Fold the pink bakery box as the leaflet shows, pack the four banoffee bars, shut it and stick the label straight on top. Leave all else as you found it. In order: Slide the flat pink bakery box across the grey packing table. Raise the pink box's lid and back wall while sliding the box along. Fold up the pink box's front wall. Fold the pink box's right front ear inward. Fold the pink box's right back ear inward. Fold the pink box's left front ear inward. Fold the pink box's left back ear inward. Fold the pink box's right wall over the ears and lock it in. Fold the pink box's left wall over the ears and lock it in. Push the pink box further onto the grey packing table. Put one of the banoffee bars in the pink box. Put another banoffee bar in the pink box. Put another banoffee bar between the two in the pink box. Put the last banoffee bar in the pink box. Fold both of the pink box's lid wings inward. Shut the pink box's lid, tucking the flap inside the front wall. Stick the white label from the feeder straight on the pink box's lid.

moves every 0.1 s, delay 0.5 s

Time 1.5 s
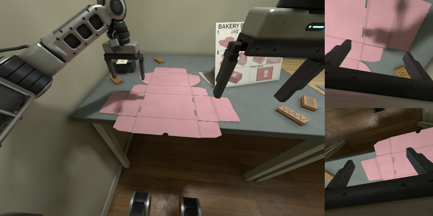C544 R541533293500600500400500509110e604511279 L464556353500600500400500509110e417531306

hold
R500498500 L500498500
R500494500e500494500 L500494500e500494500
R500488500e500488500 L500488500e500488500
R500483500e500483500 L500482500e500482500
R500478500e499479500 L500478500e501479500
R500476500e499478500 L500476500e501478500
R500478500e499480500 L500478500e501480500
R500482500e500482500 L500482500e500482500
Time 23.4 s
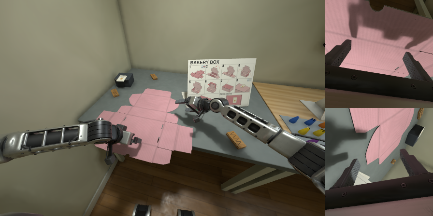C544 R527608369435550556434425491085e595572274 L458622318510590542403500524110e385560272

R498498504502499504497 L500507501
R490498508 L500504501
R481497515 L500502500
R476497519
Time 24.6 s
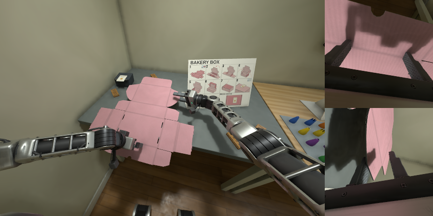C544 R518603384417521552463410477003e570574285 L458629318510590541403500524110e386563271

L515481518515500496500
L523480527521500495500
L529482533523500495500e516516508
L527490532519500495500
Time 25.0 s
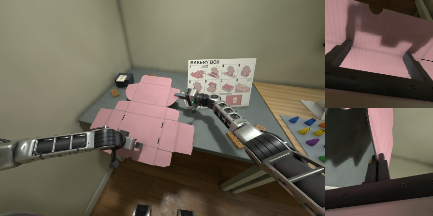C544 R518600382418521553463410478002e573575283 L458629318510590542403500524110e386563271

R500501500 L521498526515500496500
R500503500502500499500 L511505515508500498500
R500506500504500498500 L504507507
R500507500505500498500 L501508504
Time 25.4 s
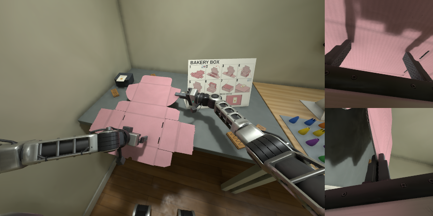C544 R518600382418521553463410478002e574576283 L469620331517572567403500524110e391568273

R499506498506499498500 L500510503500500500500
R498503496508499498500 L500512503
R497501494509499498500 L500513503
R498500495 L500512503
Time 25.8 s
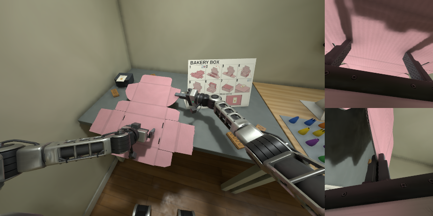C544 R519601383418520554461412474002e573576283 L473622337518564574403500524110e395573274

R498501497501499500500
hold
R499499499
R498498498500498500500
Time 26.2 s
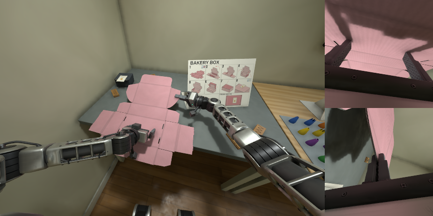C544 R518602381419515557458417463002e572579281 L473623338519563575403500524110e396574274

R497492493507497500500
R496486487514497499500e508509488 L498511498
R495483483516496498500
R494482482516494498500
R494483481517493497500
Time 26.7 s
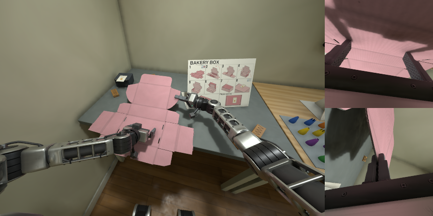C544 R518602381419515557458417462002e572580279 L474623338519562576403500524110e396574274

R493485480517493496500
R493486479516492495500
R493488478515492495500
R493489478516492494500
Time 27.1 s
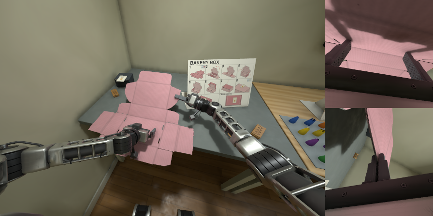C544 R517596375418504557458430443002e575585274 L474623339519562576403500524110e396574274

R493491478516493494500
R493492478515493493500
R493494477515493493500
R493495477515494492500
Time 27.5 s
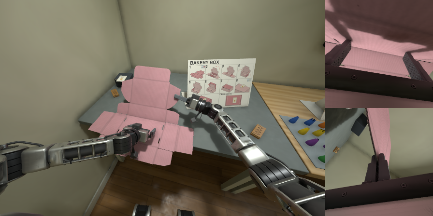C544 R515590366413495550459450424002e576588268 L474624339519562576403500524110e396574274

R493498477515494492500e509501492
R493499477515494492500
R493500478515494491500
R492501478515495491500
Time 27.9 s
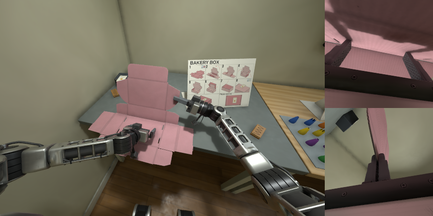C544 R513586357409490541463474411002e577591263 L474623339519562576403500524110e396574274

R492503478515495490500
R492505478515496490500
R492506479515497490500
R492509479515498490500
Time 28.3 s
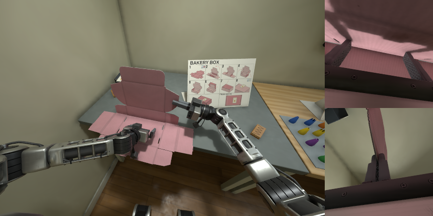C544 R511585348406490533467497406002e579593259 L474624339519562576403500524110e396574274

R493510480516499491500
R493513480516500491500
R493515480516500492500
R494517481516501492500e503504482
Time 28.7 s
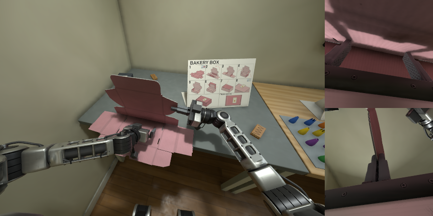C544 R508586338404494526473523407002e581595254 L474624339519562576403500524110e396574274

R495519482516501493500e502504482
R495521484516501493500
R496521486515501494500
R498516493509501496500
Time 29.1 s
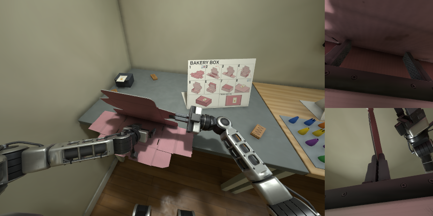C544 R506590328403497524478549416002e581597246 L474624339519562576403500524110e396574274

hold
hold
hold
R503497512491501500500 L497507498
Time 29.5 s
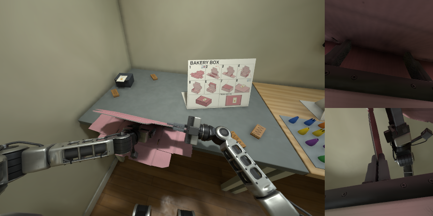C544 R503596320403499523483571432002e580599238 L474624339519562576403500524110e396574274

R507491518485501502500 L500505498
R519493514487501502500 L512504496
R531498505492501501500 L526504493
R538500499494501499500 L533504491e526514511
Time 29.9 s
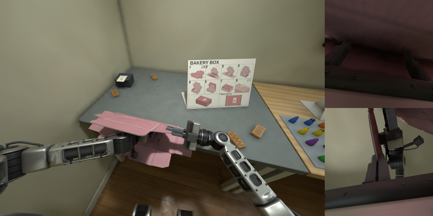C544 R503598318403499523484575436002e580599237 L474624339519562576403500524110e397574274

R538500498495502499500 L533504491e527513511
R537499499496501500500 L532504491e528514508
R537499498496501500500 L533504491e530514506
R537499498496501500500 L534504491e530513505
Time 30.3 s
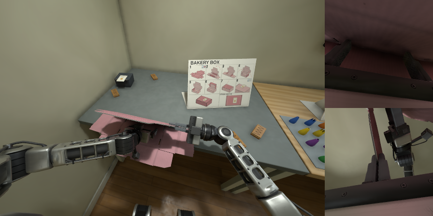C544 R509594321403498522481563425002e584597240 L479623337519563575403500524110e401577275

R537499498496500500500 L534505491e531512505
R536499497496500500500 L533504492e531510504
R534498499494500500500 L530504492e529508503
R524495508490500502500 L519504494
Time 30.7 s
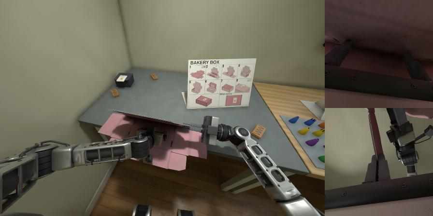C544 R527592320403499524480558421002e591594236 L495624333519564575403500524110e413583279

R513491518485500503500
R507491523483501504500
R506492524482501503500
R506494523482502504500
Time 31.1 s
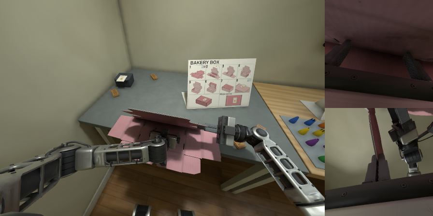C544 R539591319403499523480553418002e598590234 L508624330518564575403500524110e426587281

R506495523483504504500e504492515
R506496522484506504500
R506497521484507504500
R505499520484508504500
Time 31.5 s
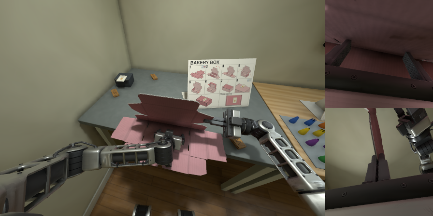C544 R543587327403499523478531407002e599587242 L510624330519564575403500524110e428588282

R504499519485509503500
R504500519485510503500
R504501519485509502500
R504502519485509502500
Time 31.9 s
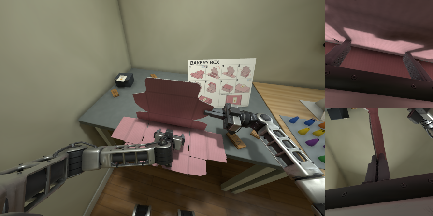C544 R546586337405500532468501405002e600585247 L510624330519564575403500524110e428588281

R504503519485509501500
R504503519485509501500
R504504518486509501520
R503503511491506500500
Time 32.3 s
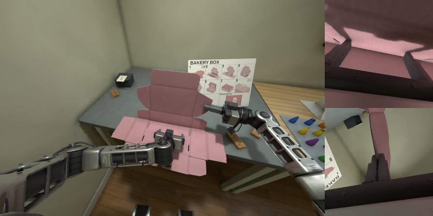C544 R548586344409504542458481411002e601584249 L510624330519564575403500524110e428588281

Re504496501
hold
R501501499500500500504 L499503500
R509500496500499501500 L498496500
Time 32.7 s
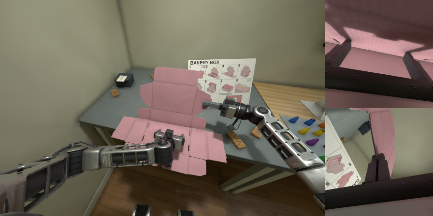C544 R549587353416514552447460425021e603580252 L510624330519564575403500524110e428588281

R518498492500498501504 L498488500
R523497489499498501500 L500481501
R521498489499498501500 L500482500
R513499494 L500488500
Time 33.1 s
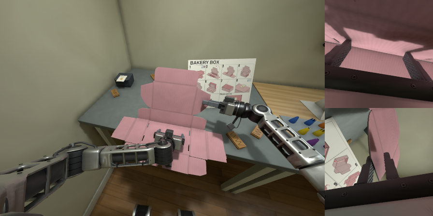C544 R550588353416515552447459426026e604579253 L510624330519564575403500524110e428588281

hold
R500500500
hold
hold
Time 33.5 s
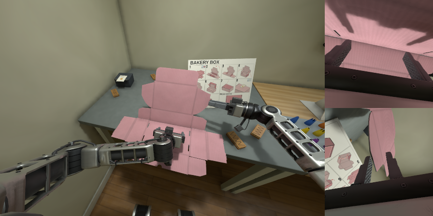C544 R559587348414514549450457425030e607578249 L509616329518564574403500524110e427586283

B499500499
B492500489
B480501472
R501499498 L501499498 B467501455
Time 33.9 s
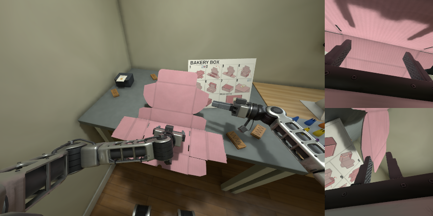C544 R559587348414514549450457425030e607578249 L509616329518564574403500524110e427586283

R502499497 B460502446
B460502447
B468501457
B481500474
R499501502
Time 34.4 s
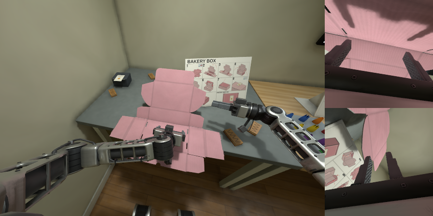C545 R559587348414514549450457425030e608577244 L509616329518565574403500524110e429586282

R498501503
hold
hold
hold
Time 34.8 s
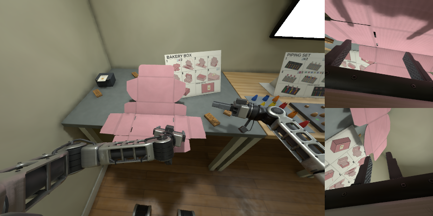C544 R560586348414514549450457425030e608578248 L510616330518564574403500524110e428586283

hold
R485509484501499492470 L477502510491497501500
R469518467502499484500 L453503520481494503500
R463521461503499481500 L443502525477493503500e467478509
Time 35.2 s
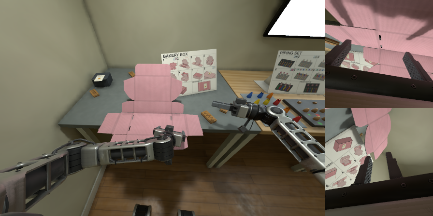C544 R559587348414514549450457425030e607578249 L510616329518564574403500524110e428586283

R464522462503498481500 L445501524477494503500e470476509
R465522462503498481500 L445501524477493503500e476477508
R465521461503498481500 L446502522478493503500e482479507
R468519464502498483500e509487500 L450502520479494503500
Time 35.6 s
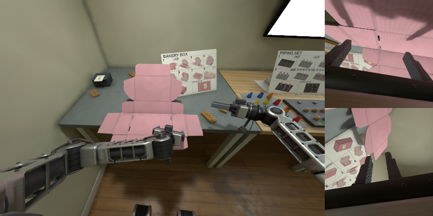C544 R555589344415521549447462424000e610577243 L503617332515571569402501521110e421583284

R471517469502499485500e500501500 L455502518481494503500
R469520471501501486500e483526492 L466508514486496502500
R465525473498504488500e468544487 L482519507493498501500
R464529477496508490500 L494522501497499501500
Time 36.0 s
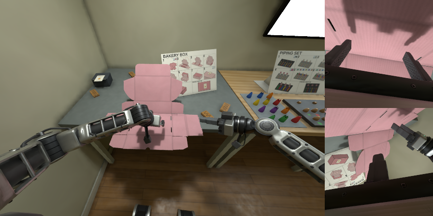C544 R537600325425544549440485421000e617570237 L476618344505592538400502509110e411574287

R463531480495511491500 L499514500
R465533483496512493500 L500505501
R469535488496510494500 L500503500
R476535495497507496500 L500505500
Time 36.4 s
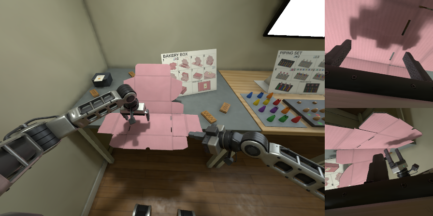C544 R523609311436558550438498422000e610579234 L461622350501598518400501503110e409570289

R483533504 L500506500
R486526512 L500508500
R484515518 L500509500
R486499517 L500510500
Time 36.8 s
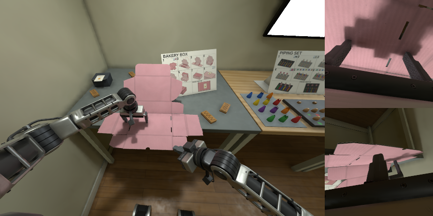C544 R508623304451568554426500433000e589596228 L461625350500599517400500503110e410571289

R494482509499501500500
R497471504499502500500 L500510499
R494468504499504499500
R491468507499506499500
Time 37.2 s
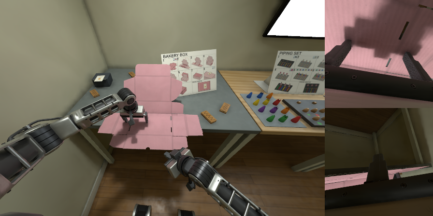C544 R500634308453569555424500435000e579600230 L461625350500598517400500503110e410571290

R489470511499506499500
R487473516498506498500
R487476521496506497500
R490481525493505496500
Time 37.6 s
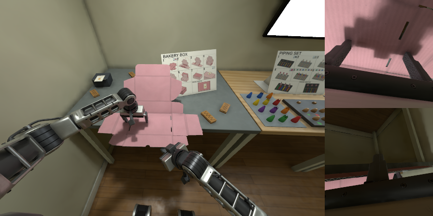C544 R498627310455570555423500437000e575601233 L461625350500598518400500502110e410571290

R493486528491504494500
R496491530490503494500
R498497531490501494500
R500503531490500494500
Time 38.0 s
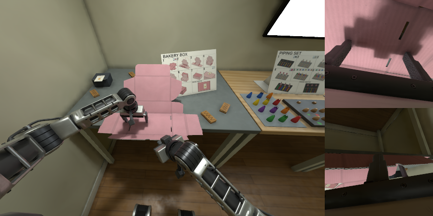C544 R494615315463574556417500445000e563603242 L461625350500598518400500502110e410571290

R500509530490500494500
R501510524492500496500
R500505512496499498500
R500498497503500501500
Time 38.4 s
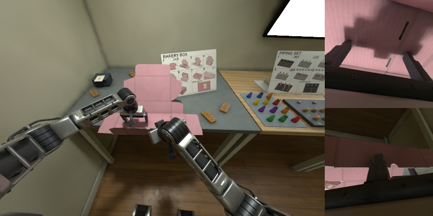C544 R492611326473584547414500450000e551598258 L461625350500598518400500502110e410571290

R499490480510500505500
R499491467514499508500
R500498462515498509500
R500502470511498507500
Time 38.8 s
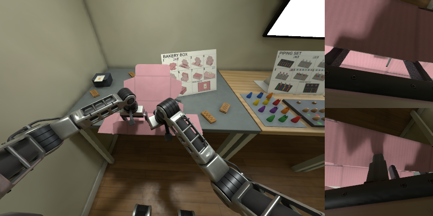C544 R492614336479592535414500449000e547592268 L461625350500598518400500502110e410571290

R500502486505499504500
R499501497
R500501500500500500500
hold
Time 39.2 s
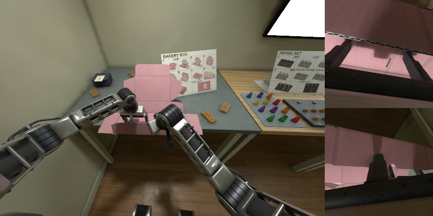C544 R491610324470581550414501448000e554600253 L461625351500598518400500502110e410571290

hold
hold
hold
R500501502
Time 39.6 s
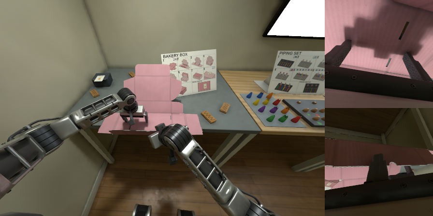C544 R491611320467578553415500448000e557601248 L461625350500598518400500502110e410571289

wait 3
R512503497499489494500
R525506493497477488500
R531508491496473486500
R531508491496473486500
R531507491496473486500
